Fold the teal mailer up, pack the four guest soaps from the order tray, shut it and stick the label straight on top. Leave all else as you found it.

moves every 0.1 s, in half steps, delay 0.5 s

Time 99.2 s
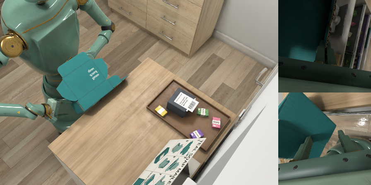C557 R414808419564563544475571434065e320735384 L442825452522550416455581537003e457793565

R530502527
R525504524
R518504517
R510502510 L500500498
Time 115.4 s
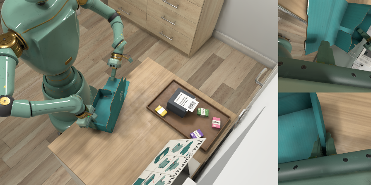C557 R454811393539591490474500403009e370731377 L469811472481565427483424437000e466782583

L472504422490500490500
L473476418499500506500
L479458427507498523500
L491446447514498530500
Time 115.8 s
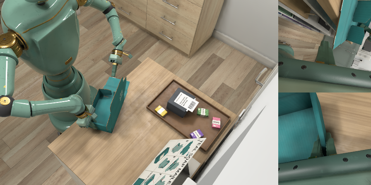C557 R454811393539591490474500403009e370731377 L468822483485555418474417450000e455782597

L502442461520498527500
L516446466525498515500
L523454463527500503500
L525462452526500497500e554484414
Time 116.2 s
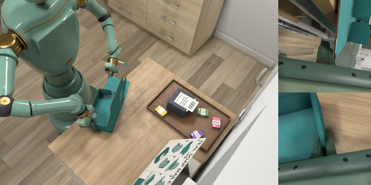C557 R454811393539591490474500403009e370731377 L463825469487549414469416457000e449791585

L526472446524500495500
L519480451518500496500
L515488462
L508494478
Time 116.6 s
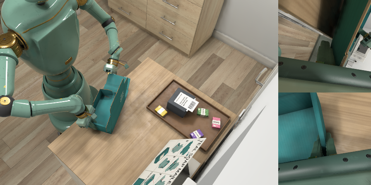C557 R454811392539591488471500404009e370732377 L463814459480557421484418445000e458791573

L502498491
hold
hold
L505494505498500500540
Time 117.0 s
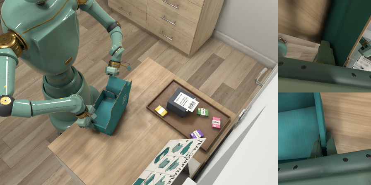C557 R454811391538591486470498405010e371731377 L467807450482570431481429432000e468787557

L508486509496502501540
L511472514492504502540
L511458514488506502527
L511454512492504500500
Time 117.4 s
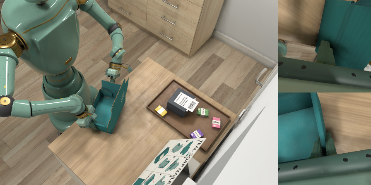C557 R454811392539591489472500404009e370732377 L468806447481571432481429432000e469787554

L510460510497502496500
L507466507501500496500
L505474503501500496500
L503486493501500496500
